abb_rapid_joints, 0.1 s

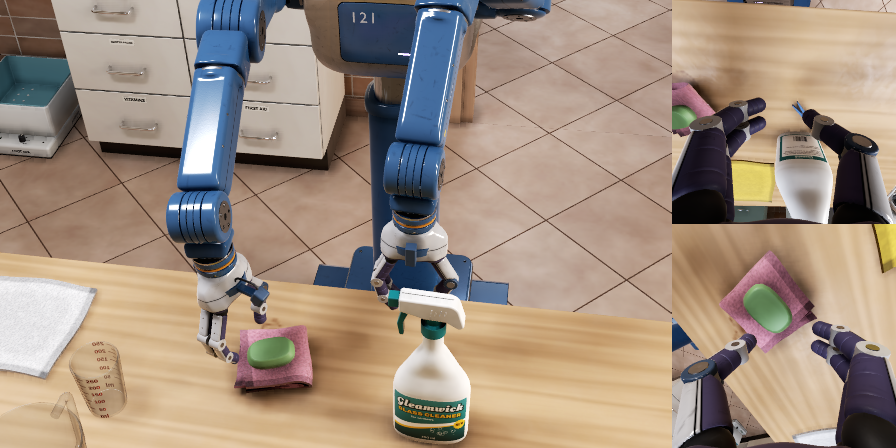R joints 109 -6 43 10 -66 25, 697 -135 86, -4 13 -99, 92 -39 -9, 62, tips 0 -40 146, 12 39 146, -12 39 147. L joints 130 -16 76 12 -53 -85, 624 110 126, 0 0 -100, 0 100 0, 40, tips 0 30 145, 12 -28 147, -12 -28 147. Torso joints 778. Camera 1586 227 1113, -73 -17 -66, -19 98 -5
T_ROB_R: MoveAbsJ [109.0,-6.1,43.2,10.2,-66.5,25.0], vmax, fine, tool0;
T_ROB_R: g_MoveTo 61.6;
T_ROB_R: Set_thumb [0.0,-39.9,145.8];
T_ROB_R: Set_index [11.5,38.8,146.4];
T_ROB_R: Set_middle [-11.5,38.8,146.5];
T_ROB_L: MoveAbsJ [129.8,-15.5,75.5,11.9,-52.8,-85.3], vmax, fine, tool0;
T_ROB_L: g_MoveTo 40.4;
T_ROB_L: Set_thumb [0.0,29.5,145.3];
T_ROB_L: Set_index [11.5,-27.9,146.6];
T_ROB_L: Set_middle [-11.5,-28.1,146.5];
Set_torso [777.5];

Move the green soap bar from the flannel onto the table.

T_ROB_R: MoveAbsJ [108.2,-7.2,41.5,9.0,-68.0,18.9], vmax, fine, tool0;
T_ROB_R: g_MoveTo 62.2;
T_ROB_R: Set_thumb [0.0,-39.7,145.7];
T_ROB_R: Set_index [11.5,38.6,146.3];
T_ROB_R: Set_middle [-11.5,38.7,146.4];
T_ROB_L: MoveAbsJ [129.8,-15.5,75.5,11.9,-52.8,-85.2], vmax, fine, tool0;
T_ROB_L: g_MoveTo 40.1;
T_ROB_L: Set_thumb [0.0,29.3,145.3];
T_ROB_L: Set_index [11.5,-27.7,146.5];
T_ROB_L: Set_middle [-11.5,-28.1,147.3];
